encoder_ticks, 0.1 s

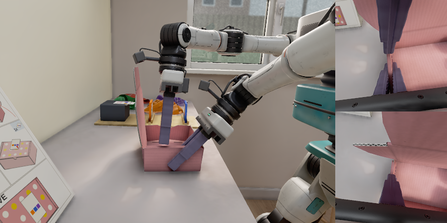R joints 90 -11 -93 41 94 -78 50, 573 105 86, 8 17 -98, 4 -98 -17, 0. L joints 88 29 -113 111 34 -73 103, 547 108 24, 67 3 -74, 4 -100 0, 9. Torso joints 324. Camera 584 652 277, -3 -98 -21, -100 3 3
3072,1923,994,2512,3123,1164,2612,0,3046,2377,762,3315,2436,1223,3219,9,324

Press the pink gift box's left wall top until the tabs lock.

3073,1923,994,2513,3123,1164,2612,0,3047,2381,762,3322,2434,1220,3222,6,324
